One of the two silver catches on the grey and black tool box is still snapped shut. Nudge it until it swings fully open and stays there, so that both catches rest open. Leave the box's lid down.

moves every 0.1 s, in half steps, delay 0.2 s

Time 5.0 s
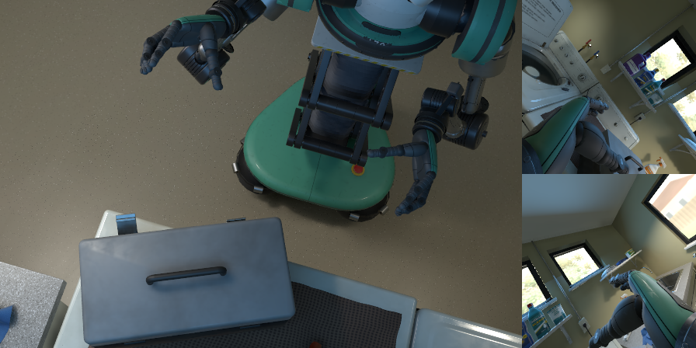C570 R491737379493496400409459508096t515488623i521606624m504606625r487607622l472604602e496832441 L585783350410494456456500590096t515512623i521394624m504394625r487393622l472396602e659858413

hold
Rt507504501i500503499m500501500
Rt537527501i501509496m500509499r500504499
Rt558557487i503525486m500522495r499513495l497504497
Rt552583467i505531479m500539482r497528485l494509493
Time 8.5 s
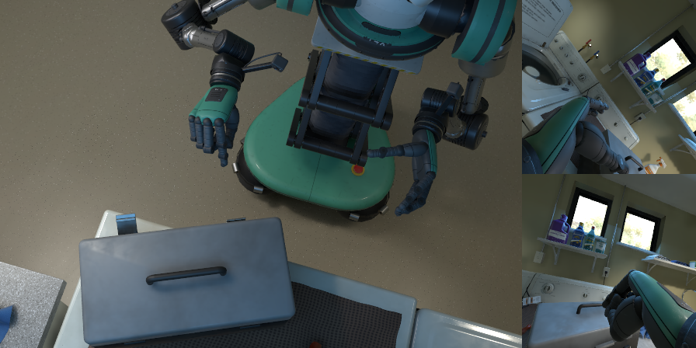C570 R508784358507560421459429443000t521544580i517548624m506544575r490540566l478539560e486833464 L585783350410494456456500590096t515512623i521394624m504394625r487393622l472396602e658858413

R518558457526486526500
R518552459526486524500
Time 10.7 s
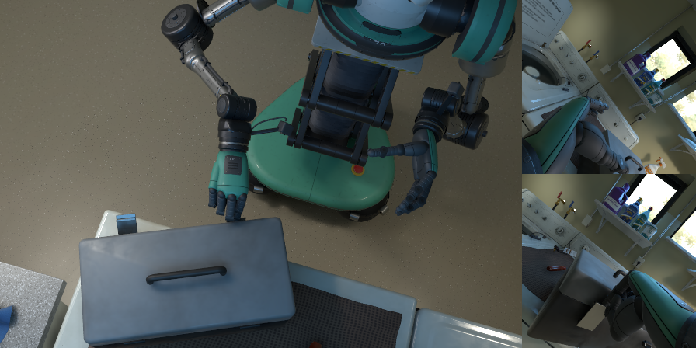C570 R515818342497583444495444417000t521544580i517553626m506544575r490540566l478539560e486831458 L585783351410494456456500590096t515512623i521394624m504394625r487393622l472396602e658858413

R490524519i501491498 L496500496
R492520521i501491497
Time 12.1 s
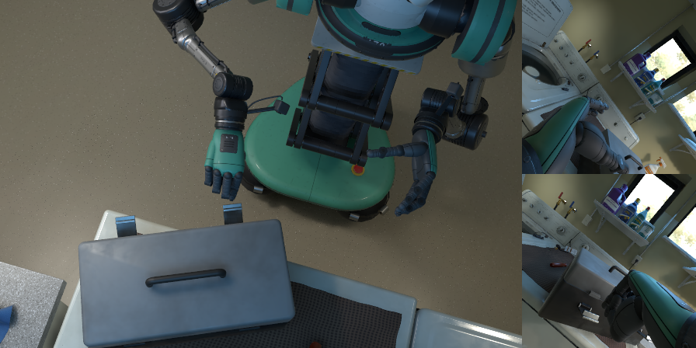C570 R513810353496584445495445416000t521544580i518546624m506544575r490540566l478539560e481825466 L585783350410494456456500590096t515512623i521394624m504394625r487393622l472396602e658858413

R496422524
R496442522
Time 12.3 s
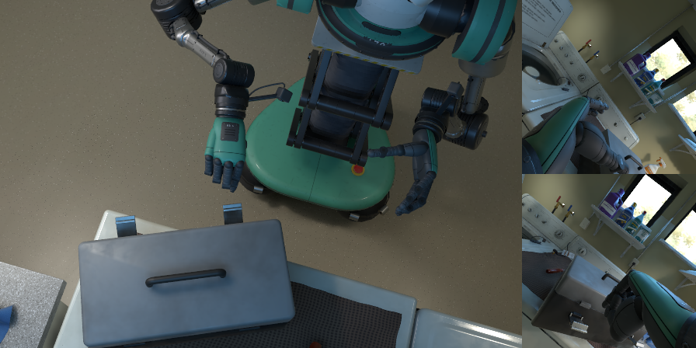C570 R512800355496584445495445416000t521544580i518547624m506544575r490540566l478539560e480821464 L585783350410494456456500590096t515512623i521394624m504394625r487393622l472396602e658858413

R499466514
hold
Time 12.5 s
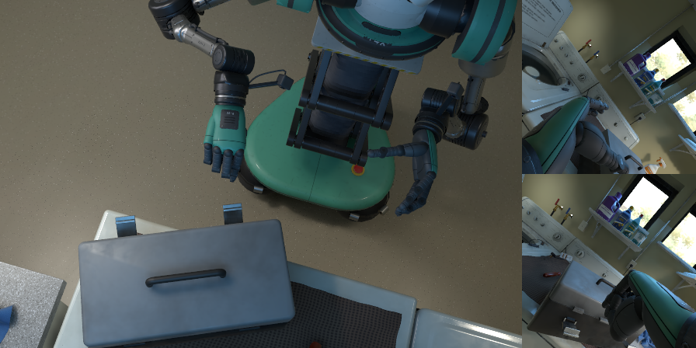C570 R512794357496584445495445416000t521544580i518547624m506544575r490540566l478539560e479818462 L585783350410494456456500590096t515512623i521394624m504394625r487393622l472396602e658858413

hold
hold
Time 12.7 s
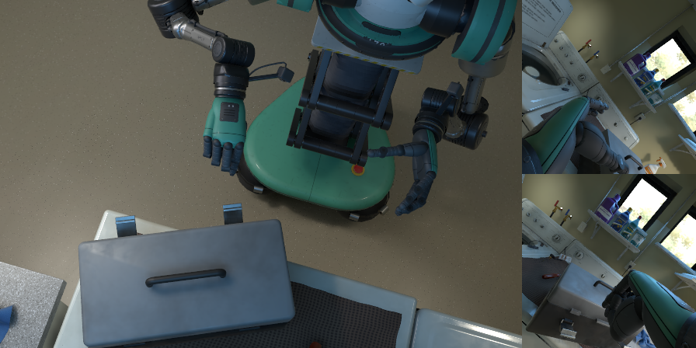C570 R512792358496584446495445416000t521544580i518547624m506544575r490540566l478539560e479818462 L585783350410494456456500590096t515512623i521394624m504394625r487393622l472396602e658858413

hold
Ri499501500
Rt500501507i499509503m500499504r500499501
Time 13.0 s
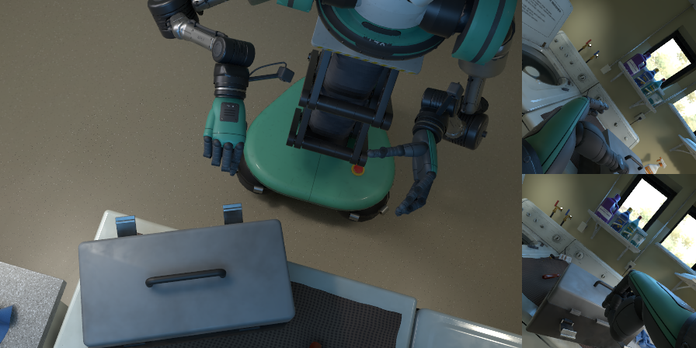C570 R512793358496584446495445416000t521544580i518547624m506544575r490540566l478539560e479818462 L585783350410494456456500590096t515512623i521394624m504394625r487393622l472396602e658858413

Rt498493527i498528505m499504521r500498513l501498505
Rt496470542i500545503m498526542r499508537l500500526
Rt495447535i503549498m498552545r497544553l497525546
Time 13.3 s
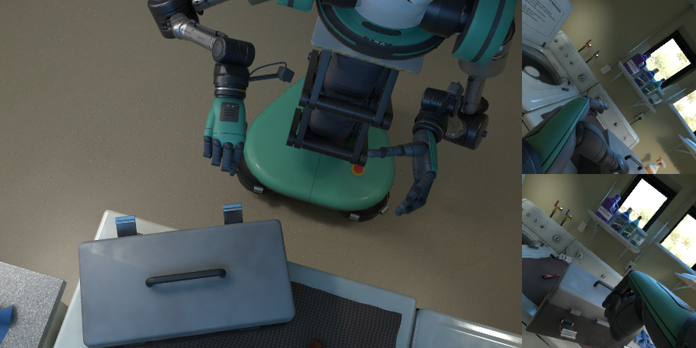C570 R512793358496584446495445416000t521545584i517550625m506543577r490540567l478539560e479818462 L585783350410494456456500590096t515512623i521394624m504394625r487393622l472396602e658858413

Rt496452518i503531497m499553529r498561543l493555541
Rt498469502i502520495m499539509r499553519l493560520
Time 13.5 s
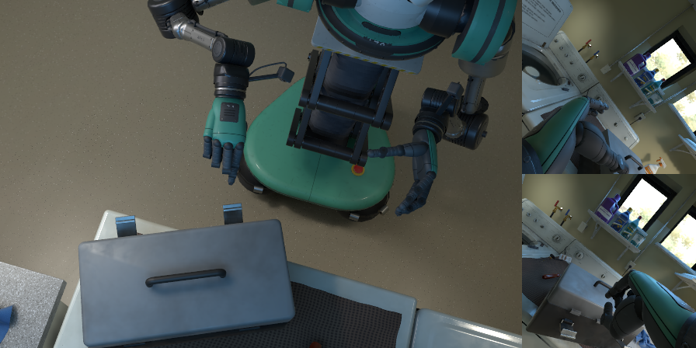C570 R512793358496584446495445416040t517520621i517586629m505565616r489547603l478538586e479818462 L585783350410494456456500590096t515512623i521394624m504394625r487393622l472396602e658858413

Rt499487498i502510497m500519500r500528502l498540499
Rr500514498l500519493
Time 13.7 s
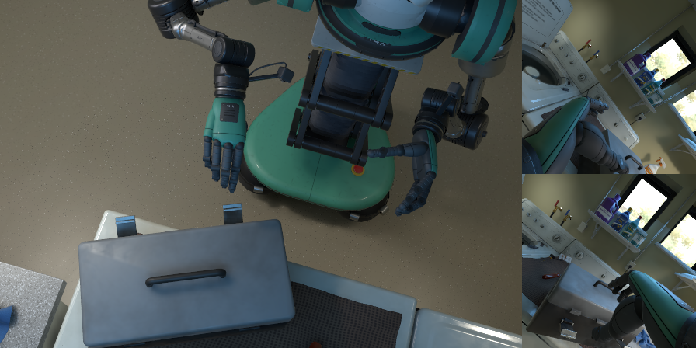C570 R512793358496584446495445416086t515496625i519599626m504593626r488585624l473573610e479818462 L585783350410494456456500590096t515512623i521394624m504394625r487393622l472396602e658858413

Rl501509495
Ri501500500l500507497
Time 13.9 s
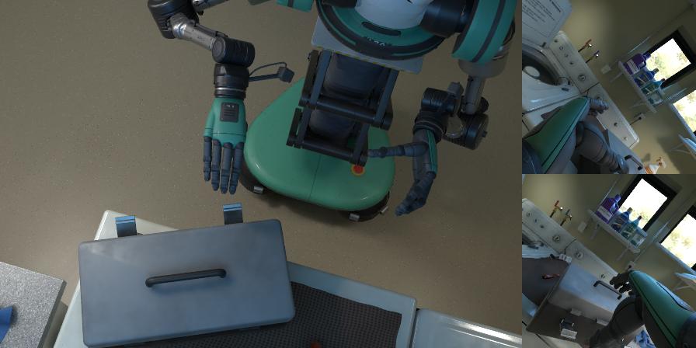C570 R512793358496584446495445416096t515489623i520605624m504604625r488600623l472597606e479818462 L585783350410494456456500590096t515512623i521394624m504394625r487393622l472396602e658858413

Rl499506497
hold
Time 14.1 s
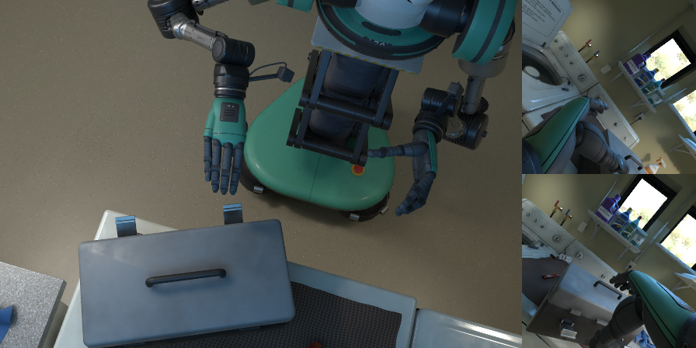C570 R512793358496584446495445416096t515487623i521606624m504606625r488606622l473601604e479818462 L585783350410494456456500590096t515512623i521394624m504394625r487393622l472396602e658858413

hold
hold
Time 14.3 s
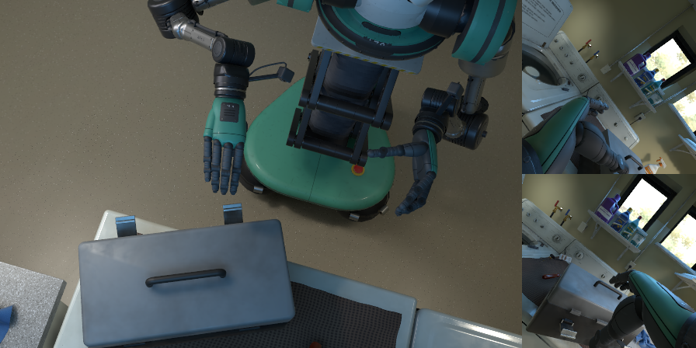C570 R512793358496584446495445416096t515487623i521606624m504606625r488607622l472604602e479818462 L585783350410494456456500590096t515512623i521394624m504394625r487393622l472396602e658858413

hold
hold
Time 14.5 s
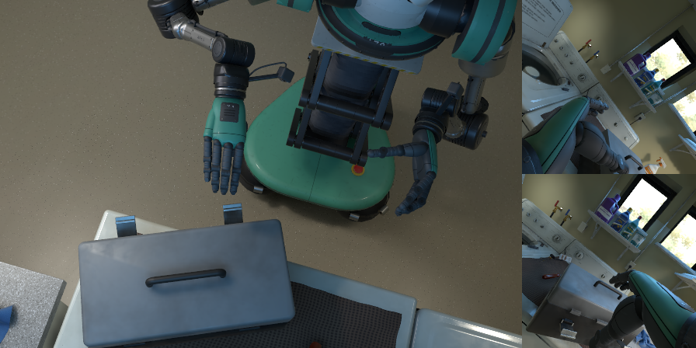C570 R512793358496584446495445416096t515487623i521606624m504606625r488607622l472605602e479818462 L585783350410494456456500590096t515512623i521394624m504394625r487393622l472396602e658858413

hold
hold
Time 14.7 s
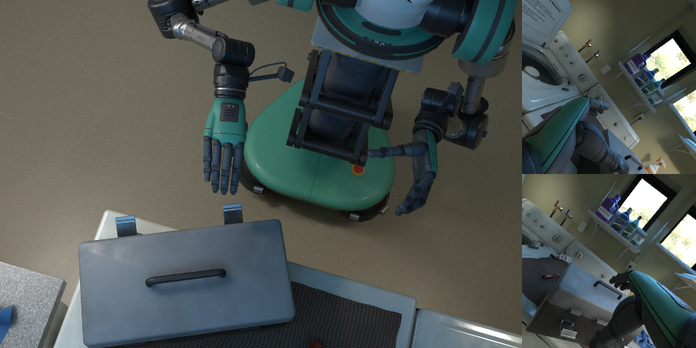C570 R512793358496584446495445416096t515487623i521606624m504606625r488607622l472605602e479818462 L585783350410494456456500590096t515512623i521394624m504394625r487393622l472396602e658858413

hold
hold
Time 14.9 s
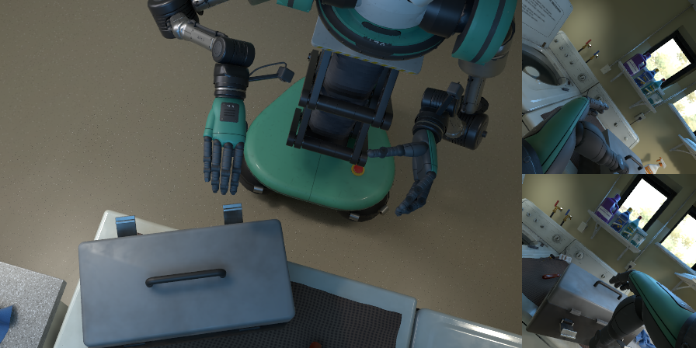C570 R512793358496584446495445416096t515487623i521606624m504606625r488607622l472605602e479818462 L585783350410494456456500590096t515512623i521394624m504394625r487393622l472396602e658858413

done
